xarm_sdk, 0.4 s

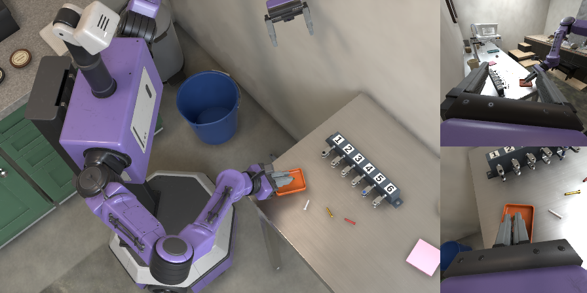R 512 -71 888, 66 43 -61, 54 -84 0, 8. L 518 250 1147, 28 -96 -7, -95 -26 -18, 94. Camera 652 -820 2558, -18 44 -88, 98 12 -14
right.set_servo_cartesian([511.8, -71.0, 888.0, -179.9, -52.3, 33.0])
right.set_gripper_position(73)
left.set_servo_cartesian([517.8, 249.6, 1147.5, -111.8, -79.1, -142.3])
left.set_gripper_position(850)

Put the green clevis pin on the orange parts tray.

right.set_servo_cartesian([507.7, -74.0, 878.6, -179.9, -52.2, 32.9])
right.set_gripper_position(61)
left.set_servo_cartesian([517.6, 249.9, 1147.7, -111.5, -79.1, -142.6])
